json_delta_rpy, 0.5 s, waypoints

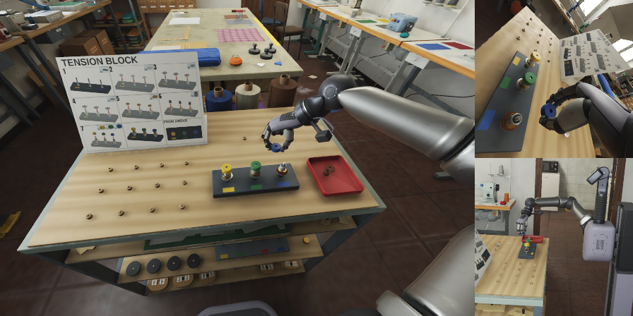R 494 -164 111, 0 0 -100, 48 88 0, 21, tips 13 21 104, 20 55 105, 5 55 105, -8 36 47. Base. Head -7 47. Camera 129 -11 472, 68 -8 -73, -12 -99 0

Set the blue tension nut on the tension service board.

{"arm": {"position": {"x": 106.4, "y": 47.7, "z": -40.0}, "rotation": {"roll": 0.2, "pitch": -0.3, "yaw": 0.3}, "grip": 0.07, "thumb": {"thumb_x": 1.0, "thumb_y": 14.0, "thumb_z": -3.0}, "index": {"index_x": 0.0, "index_y": -6.0, "index_z": -2.0}, "middle": {"middle_x": 0.0, "middle_y": -7.0, "middle_z": -2.0}, "ring": {"ring_x": 0.0, "ring_y": -0.7, "ring_z": 0.7}}, "base": {"forward": 0.1, "left": 0.3, "turn_left": 0.0}}
